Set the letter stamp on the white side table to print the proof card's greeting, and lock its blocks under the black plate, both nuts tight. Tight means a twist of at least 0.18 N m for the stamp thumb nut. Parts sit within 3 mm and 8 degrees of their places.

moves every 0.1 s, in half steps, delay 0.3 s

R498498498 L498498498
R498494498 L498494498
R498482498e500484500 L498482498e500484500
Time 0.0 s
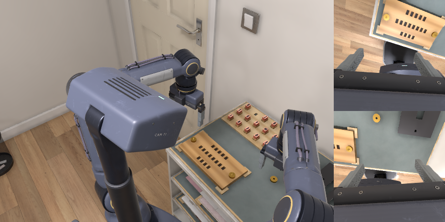C543 R576702382500600500575500434110e553628309 L508691440500600500575500434110e438628404

R498466500e502466502 L498466500e500466500
R498452500e500454502 L500452500e502454500
R500444500e500454500 L498444498e502454500
R500446498e500456500 L498448498e500456500
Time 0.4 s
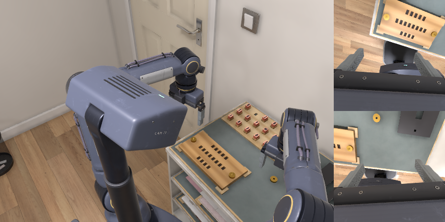C543 R576699382500600500575500434110e553627309 L508689440500600500575500434110e438627404

R498452498e500456500 L498452498e500456500
R498458498e500458500 L498456500e502458500
R498456500e500456500 L500454500e502456500
R498458498e502458500 L498458498e500458502
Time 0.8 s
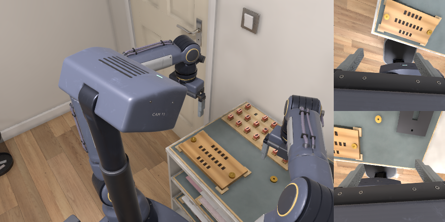C543 R576689382500600500575500434110e553618309 L507678440500600500575500434110e438617404

R498458500e502456502 L498460498e500456502
R498470498e502458502 L498470498e500458500
R498486498e502476502 Le502474500
hold
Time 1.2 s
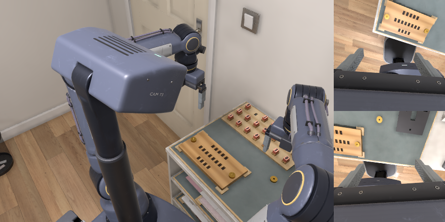C543 R576680382500600500575500434110e553609308 L508669440500600500575500434110e438609404

hold
L498496500
hold
B500501501
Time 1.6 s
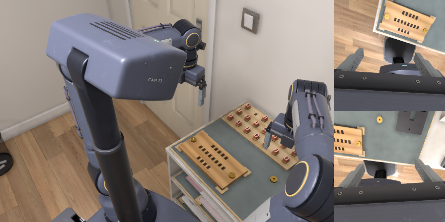C543 R576678382500600500575500434110e553604309 L508667440500600500575500434110e438603404

B502508505
R498498500 B505522512
B508538520
B509550527
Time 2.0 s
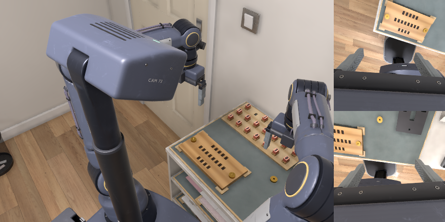C543 R576677383500600500575500434110e553604309 L507667441500600500575500434110e438603404

B510557532
B511557532
B511554530
B508543524
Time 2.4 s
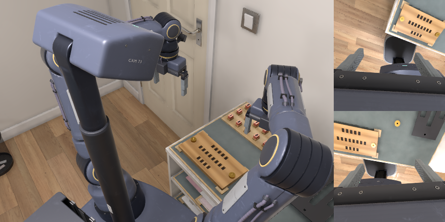C543 R562677402500600500579500439110e546604324 L490667456500600500579500439110e426603413

B506532518
B503516509
B504511507
B509518511
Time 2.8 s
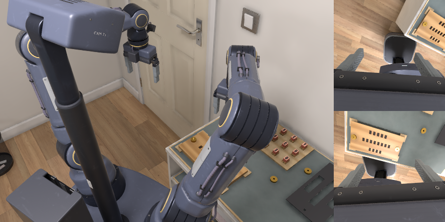C543 R543677425500600499584500445110e533604347 L467667473500600499584500445110e406603426

B516532519
B522545526
B524551531
B525553532
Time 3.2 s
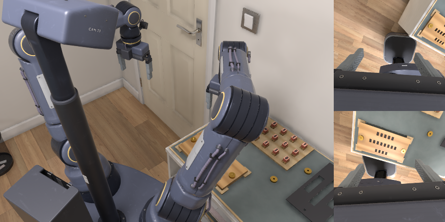C543 R538677432499600500585501448110e529604355 L461666477499600500585501448110e399603430

B523549530
B520541524
B514528517
B507514508
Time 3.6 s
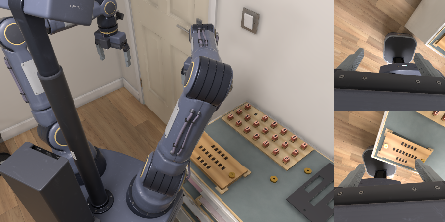C543 R518677460500600500590500456110e517604380 L437667499500600500590500455110e382603444

hold
hold
hold
hold
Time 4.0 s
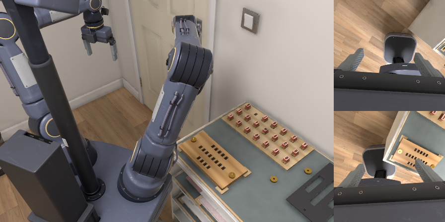C543 R508677472500600499591500459110e509604395 L426667508500600499591500459110e370603452

hold
hold
hold
R526506495502504498460
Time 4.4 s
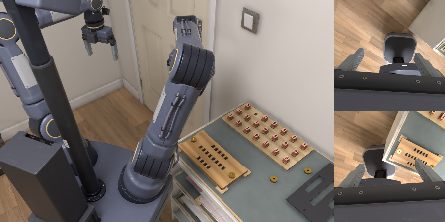C543 R509677472500600500591500459110e509604395 L426667507500600500591500459110e371603452

R555512493502508498460
R582520489505514497460
R596524490505516495500
R603526487505516495500
R605526487505516495460
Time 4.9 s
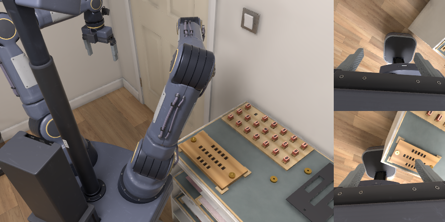C543 R514679471500600501590500457110e509604394 L426667507500600500591500459110e371603452

R605524487507518495460
R602524489507518495460
R604524489505518495460
R604526489505516495460
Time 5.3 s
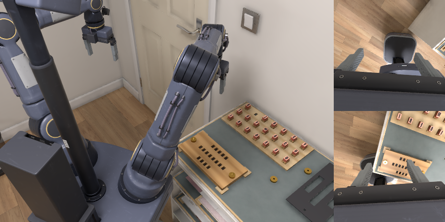C543 R535684469503600504585499447070e512605394 L426667507500600500591500459110e371603452

R602524489506516493467
R607524486508518493500
R605524487507518495500
R601524489505516495500
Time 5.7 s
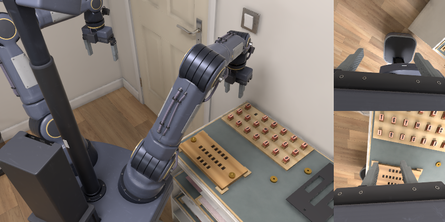C543 R556689468507600507577500437039e516607398 L427667507500600500591500459110e371603452

R582520491505512495500
R559514492505510495500
R530504494
R509500498500502498500
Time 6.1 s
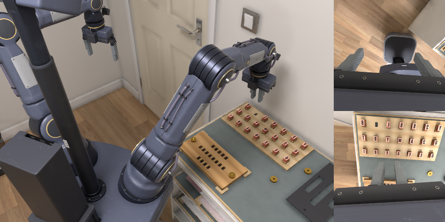C543 R578695466511599510569500428020e523612403 L427666507500600500591500459110e371603452

hold
hold
hold
hold
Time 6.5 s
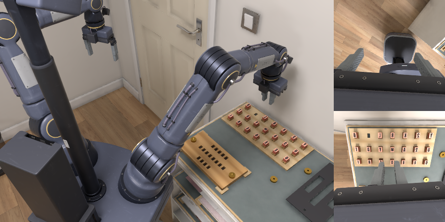C543 R586697465513598512566500425020e526614405 L427666507500600500591500459110e371603452

R496496499
hold
R496496499
hold
hold
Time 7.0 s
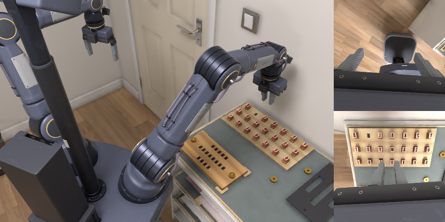C543 R586697465513598511566500425020e526614405 L427666507500600500591500459110e371603452

hold
R500512498502520502509
R504528499501544506500
R506544499500562508500
R508550500500572508500
R509552498502578509500
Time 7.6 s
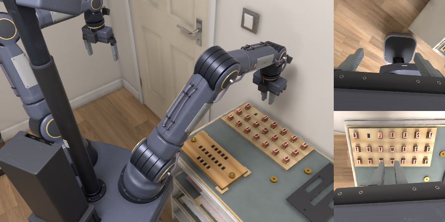C543 R586697465513598511562501421020e526614406 L427666507500600500591500459110e371603452

R509552498502580509500
R508554500502580509500
R506554499500580508500
R506554499500580508500
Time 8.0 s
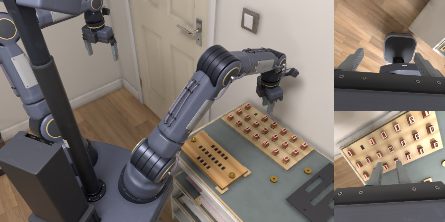C543 R588708465511599505518503402029e528618413 L427667507500600500591500459110e371603452

R506554499502578509500
R506554499502578509500
R504552499502574509500
R502550500501554506500
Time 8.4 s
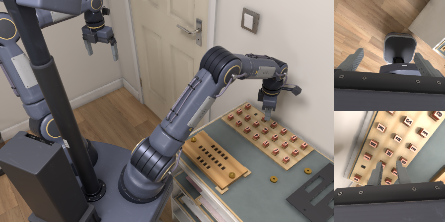C543 R590719465506600501462503408029e531624422 L427666507500600500591500459110e371603452

R500546500502530502500
R498526500502510500500
hold
R498498498500500500500
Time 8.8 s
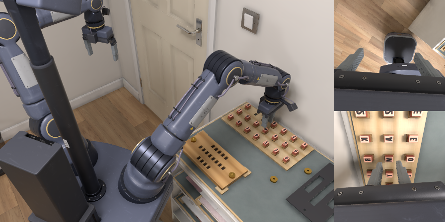C543 R591731465500600500422500437029e534632428 L427666507500600500591500459110e371603452

hold
R498500500
R498512500
R498524500
R498526498
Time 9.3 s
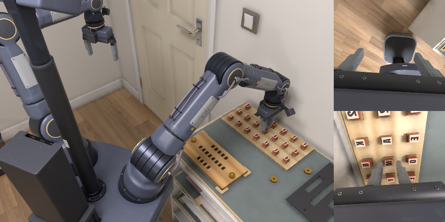C543 R591734465500600500419500441029e535633429 L427666507500600500591500459110e371603452

R498518500
R498508500
hold
hold
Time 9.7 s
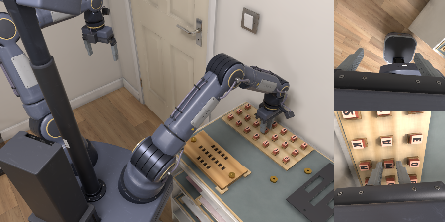C543 R591738465500600500419500441029e536635430 L427666507500600500591500459110e371603452

R500498498500502500471
hold
R498498498500500500500
hold
hold
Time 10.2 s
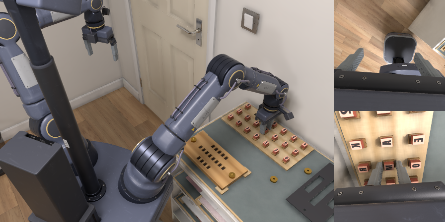C543 R591739465500600500419500441029e536636431 L427666507500600500591500459110e371603452

hold
R498484500
R498456498
R484438488
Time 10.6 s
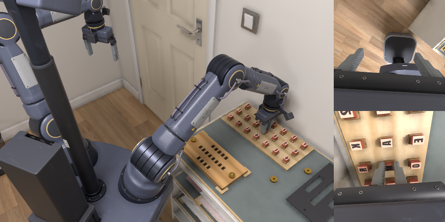C543 R591740465500600500419500441019e536636431 L427666507500600500591500459110e371603452

R458442469
R435458451
R422478443
R417492439
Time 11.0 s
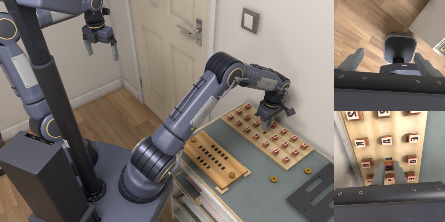C543 R590732464500600500419500441019e534632429 L427666507500600500591500459110e371603452

R415496437
R414496435
R413496437
R413496437
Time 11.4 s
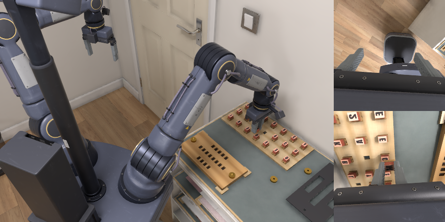C543 R576727454500600500419500441019e525619419 L427666507500600500591500459110e371603452

R415498439
R424506445
R440518457
R465528474
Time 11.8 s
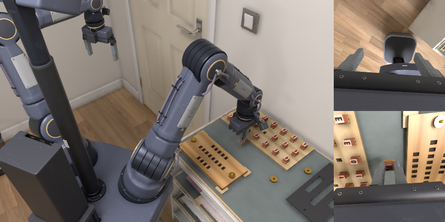C543 R558727440500600500419500441019e517609408 L427666507500600500591500459110e371603452

R482536486
R495530495
R498516498
hold
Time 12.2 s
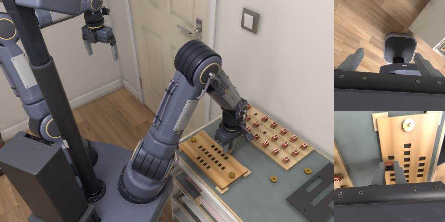C543 R546730432500600500419500441019e513606402 L426666507500600500591500459110e371603452

hold
hold
R500504500
R500510500
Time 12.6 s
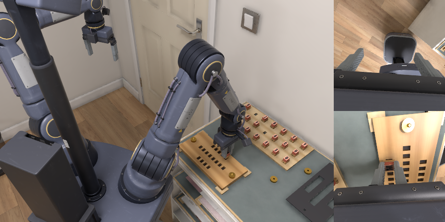C543 R545734431500600500419500441019e515608405 L427666507500600500591500459110e371603452

R498514500
R498512498
R498508498
hold
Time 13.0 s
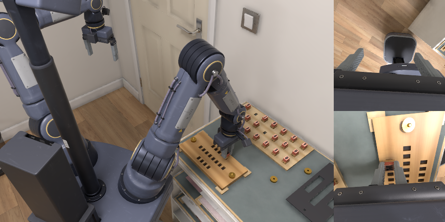C543 R545735431500600500419500442019e516608406 L427666507500600500591500459110e371603452

hold
hold
hold
R498500500500500500514
R498500500500500500510
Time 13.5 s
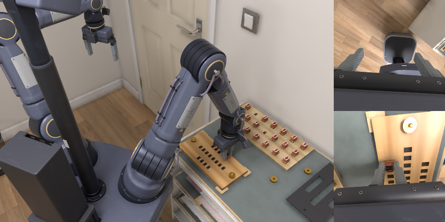C543 R545737431500600500419500441019e517609407 L427667507500600500591500459110e371603452

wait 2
R500484498e497494483
R500462498
R510454512
R525464536
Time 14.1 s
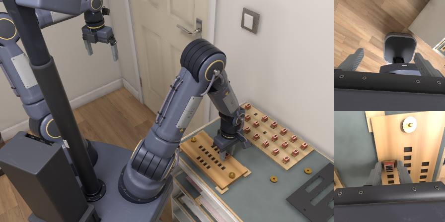C543 R545737431500600500419500441033e517609408 L427667507500600500591500459110e371603452

R545484559
R555500571
R559510578
R561512580
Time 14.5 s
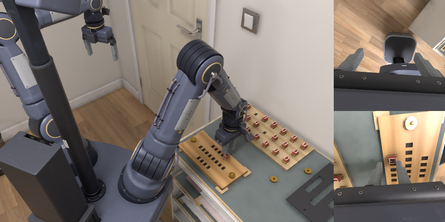C543 R548730434500600500419500441029e515607403 L426666507500600500591500459110e371603452

R561512580
R561512580
R555512571
R545508559
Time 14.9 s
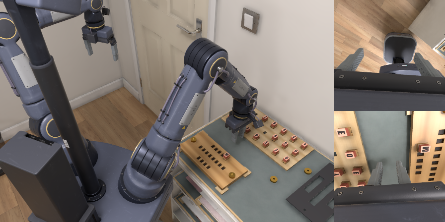C543 R559731450499600499419499441029e520614416 L427667507500600500591500459110e371603452

R529504539
R513500517
hold
hold
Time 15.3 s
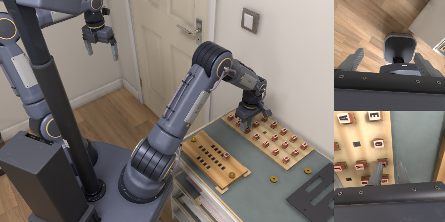C543 R571734465499600499419499441029e526623427 L427667507500600500591500459110e371603452

hold
R498512498
R500526498
R498530498
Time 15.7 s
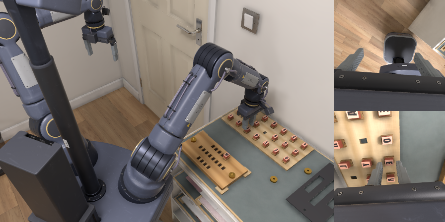C543 R572734467500600500419500441029e526625429 L427666507500600500591500459110e371603452

R498520500
R498510498
hold
hold
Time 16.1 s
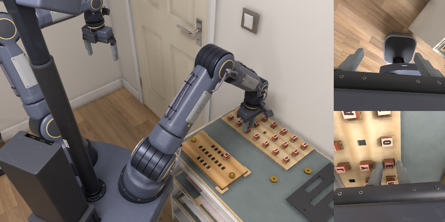C543 R573738467500600500419500441029e528627430 L427666507500600500591500459110e371603452

R498498500500500500471
hold
hold
hold
hold
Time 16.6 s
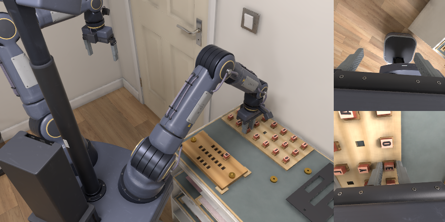C543 R573740467500600500419500441029e528628431 L427666507500600500591500459110e371603452

hold
R498494498
R498470498
R495446495
R479438475
